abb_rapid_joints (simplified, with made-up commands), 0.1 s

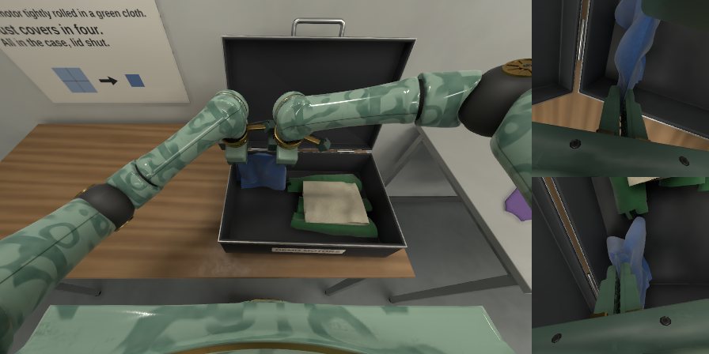R joints 95 18 -109 94 92 -76 15, 510 -45 176, 30 6 -95, -95 2 -30, 3. L joints 53 15 -53 94 79 -123 5, 515 67 174, 29 -6 -96, -96 2 -29, 4. Torso joints 399. Base. Head 0 54. Camera 120 0 625, 58 0 -81, 0 -100 0
T_ROB_R: MoveAbsJ [94.5,18.3,-109.2,94.3,91.8,-75.9,15.3], v10, fine, tool0;
T_ROB_R: g_MoveTo 3.1;
T_ROB_L: MoveAbsJ [52.6,14.9,-52.9,94.3,78.6,-123.0,5.2], v10, fine, tool0;
T_ROB_L: g_MoveTo 3.9;
Set_torso [398.6];
Set_base [0.0,0.0,0.0];
Set_head [0.1,54.4];

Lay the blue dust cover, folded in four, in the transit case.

T_ROB_R: MoveAbsJ [94.6,19.1,-110.2,98.7,90.0,-76.4,19.7], v200, fine, tool0;
T_ROB_R: g_MoveTo 2.3;
T_ROB_L: MoveAbsJ [50.8,16.4,-54.0,99.0,79.4,-124.7,8.8], v200, fine, tool0;
T_ROB_L: g_MoveTo 1.9;
Set_base [0.0,-0.1,0.0];
